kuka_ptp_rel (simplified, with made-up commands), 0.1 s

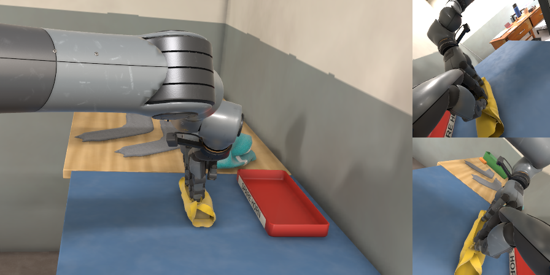R joints 90 21 -97 74 105 -29 -11, 588 163 51, 1 2 -100, 25 97 2, 0, tips 16 38 124, 24 48 124, 6 47 125, -14 43 56. L joints 49 41 -27 53 106 -96 -90, 606 245 49, -7 -28 -96, 17 94 -28, 0, tips 19 -48 118, 25 -60 125, 6 -53 122, -14 -42 57. Torso joints 624. Camera 183 -753 494, 39 87 -30, 92 -38 10

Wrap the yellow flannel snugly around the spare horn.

R: PTP_REL {A1 -0.31, A2 -0.08, A3 0.42, A4 -0.57, A5 0.22, A6 -0.40, A7 -0.72}
L: PTP_REL {A1 0.23, A2 -0.20, A3 0.11, A4 -0.38, A5 -0.17, A6 0.26, A7 -0.61}
